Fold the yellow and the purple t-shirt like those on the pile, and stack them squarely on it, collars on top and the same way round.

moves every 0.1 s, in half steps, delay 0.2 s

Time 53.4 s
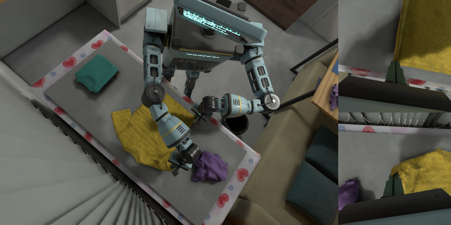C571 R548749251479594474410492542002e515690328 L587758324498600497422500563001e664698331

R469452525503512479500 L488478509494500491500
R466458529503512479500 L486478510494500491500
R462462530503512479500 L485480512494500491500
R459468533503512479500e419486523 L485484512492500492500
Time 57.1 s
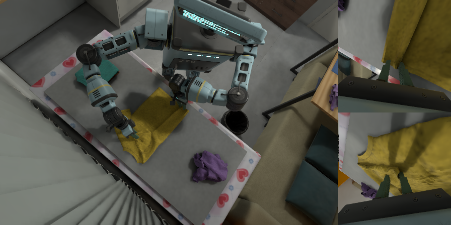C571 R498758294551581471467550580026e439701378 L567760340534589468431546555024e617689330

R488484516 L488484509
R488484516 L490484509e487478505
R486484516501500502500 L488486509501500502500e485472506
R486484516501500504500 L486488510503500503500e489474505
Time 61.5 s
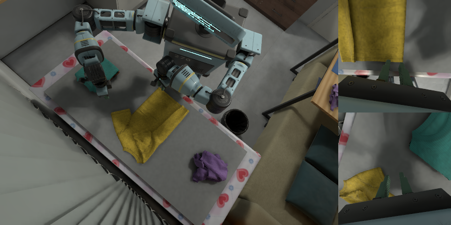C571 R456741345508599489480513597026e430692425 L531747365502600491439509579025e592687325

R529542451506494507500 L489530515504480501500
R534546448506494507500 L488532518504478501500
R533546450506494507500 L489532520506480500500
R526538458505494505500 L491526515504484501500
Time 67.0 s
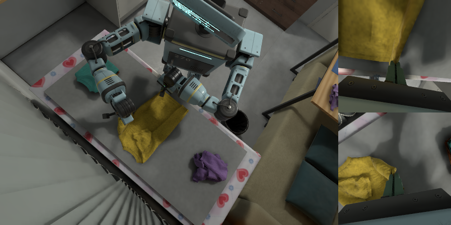C571 R479741315485599507445486582002e448693376 L535756365488599510423484562002e607698318

R542478462507480511500e555458451 L517490485508500508500
R544486462506480509500e556470454 L519494485508500508500
R546490461506480509500e561472457 L519496485507500511500
R546502461509480510500e569476455 L519502487509500510500
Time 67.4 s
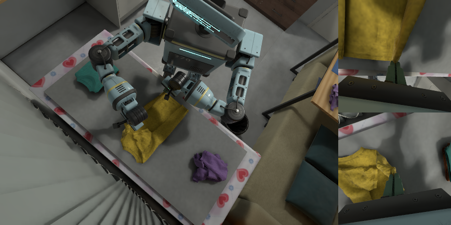C571 R488736307477597510435477572002e458684365 L539753362481597515424476561002e616699315

R545504459507480511500e569486457 L517502485509500510500
R546510461507480511500e569500462 L519504485509500510500
R544514464506480509500e568508466 L517506485507500511500
R542522464506480509500 L517508487507500511500
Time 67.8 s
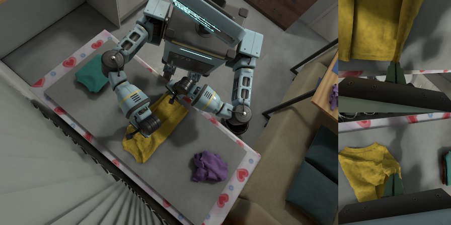C571 R498735299469594512427468560002e472680356 L543753359474594521427467559002e626702314

R541530467509480510500 L515512488509500510500
R537538468509480510500 L515516488509500510500
R536538470507480511500 L513516488508500508500
R530542474507478511500 L512518491508500508500
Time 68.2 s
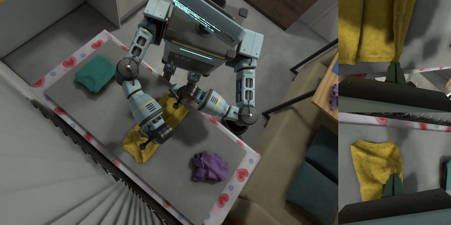C571 R507740291460591512422460547002e488683349 L547755356467591526430458557002e637706314

R529546476506478509500 L512520491507498511500
R525552477508480508500 L510522491507498511500
R522550482507480511500 L508520492509500510500
R517542487506482509500 L507518494506500509500
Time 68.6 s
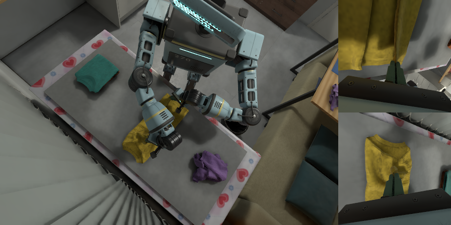C571 R514749285452587510418452532002e503689345 L549759353461586531432450554002e645711316

R510532491503488505500 L503514497506500507500
R505518495
R501506498500498500500 L499502498
hold
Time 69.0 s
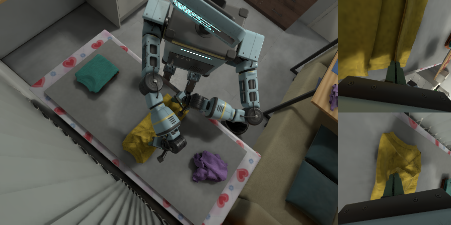C571 R518758282446584508419445520002e514697345 L551763352455582535436443551002e651716318

hold
hold
R499492498500500500524 L499496502500500500522
R501486496 L499490502
R509478494 L505480497
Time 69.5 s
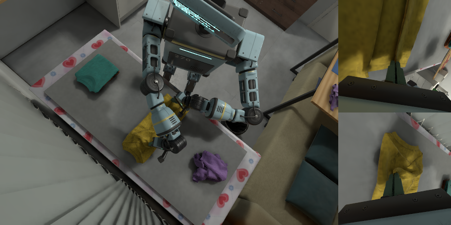C571 R518759281446584508418445519002e514697345 L551763352455582536436442551002e651716318

R516472492 L514474490
R523468492 L517472487
R524470496 L517474487
R519472501501498498500 L517474485497500497500
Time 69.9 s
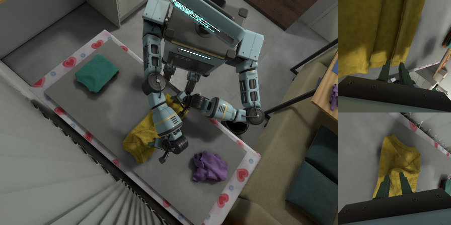C571 R519754280446584508418446519026e517695345 L552759351455582536436442551024e652714318

R516474504500496494500 L519476485494500493500
R510476508499494488500e458468496 L521480484494500491500
R511478510500490484500e448464497 L525482483493500489500
R512478513500490484500 L527482483491500488500
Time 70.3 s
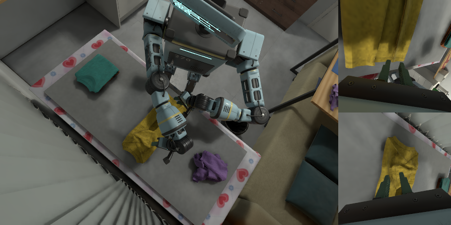C571 R524748280448585507417447518026e519692345 L556753348457583534435445552024e655709317

R514480515500490484500 L527482485490500486500
R512478515500490484500 L529480484490500486500
R511480520501488481500 L530482482491500488500e508466498
R510480522501488481500 L532484481491502488500
